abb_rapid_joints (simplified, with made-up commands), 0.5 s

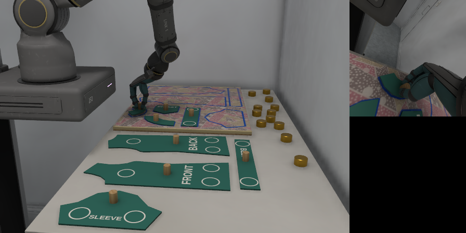R joints -3 56 42 114 -1 36 -115, 224 278 35, 0 0 -100, -87 50 0, 9, tips 13 27 104, 17 48 105, 3 49 105. Torso joints 566. Base. Camera 472 -842 365, -11 94 -31, 99 12 0
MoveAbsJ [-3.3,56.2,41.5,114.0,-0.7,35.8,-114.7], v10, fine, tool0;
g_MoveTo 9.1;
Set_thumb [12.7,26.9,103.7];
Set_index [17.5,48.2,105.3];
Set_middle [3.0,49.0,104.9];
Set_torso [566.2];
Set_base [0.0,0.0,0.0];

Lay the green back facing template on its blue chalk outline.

MoveAbsJ [-3.8,57.3,40.9,113.4,-1.1,35.2,-114.9], v20, fine, tool0;
g_MoveTo 0.0;
Set_thumb [13.9,34.3,101.7];
Set_index [17.4,43.8,103.5];
Set_middle [3.3,47.0,103.9];
Set_base [0.1,0.0,0.0];
